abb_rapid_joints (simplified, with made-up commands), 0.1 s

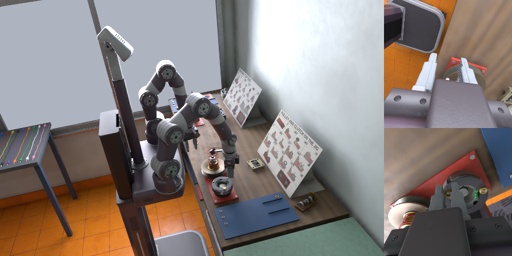R joints -19 18 33 105 -1 24 43, 382 -79 108, 1 -1 -100, -38 -92 1, 15. L joints 0 -3 34 142 0 7 99, 233 190 130, 0 0 -100, 99 17 0, 39. Torso joints 696. Base. Camera 43 -1288 1188, 12 84 -53, 97 -21 -11
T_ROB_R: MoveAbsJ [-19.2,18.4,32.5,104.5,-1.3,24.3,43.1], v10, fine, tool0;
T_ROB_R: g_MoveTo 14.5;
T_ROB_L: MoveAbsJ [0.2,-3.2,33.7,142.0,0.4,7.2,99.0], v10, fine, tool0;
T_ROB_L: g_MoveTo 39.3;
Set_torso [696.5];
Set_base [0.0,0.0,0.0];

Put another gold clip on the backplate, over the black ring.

T_ROB_R: MoveAbsJ [-21.3,17.6,32.7,105.5,-0.4,24.5,40.7], v150, fine, tool0;
T_ROB_R: g_MoveTo 0.0;
T_ROB_L: MoveAbsJ [0.2,-3.3,33.7,142.0,0.6,7.2,98.8], v10, fine, tool0;
Set_base [0.0,-0.1,0.0];
